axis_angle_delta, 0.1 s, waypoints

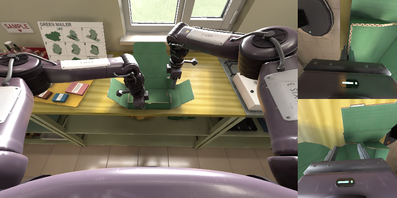R 626 -138 947, 0 0 -100, -100 -1 0, 64. L 484 30 895, 0 -16 -99, 100 -1 0, 3. Base. Head 0 54. Camera 129 0 1467, 58 0 -82, 0 -100 0

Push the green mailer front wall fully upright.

right position: -1.9 0.5 0.4; rotation: 0.74 0.42 -0.53 1.0; gripper: 6.4
left position: 0.0 0.1 -0.3; rotation: -0.83 0.52 0.18 0.2; gripper: 0.0
base: 0.0 0.0 0.0
head: 0.5 0.0
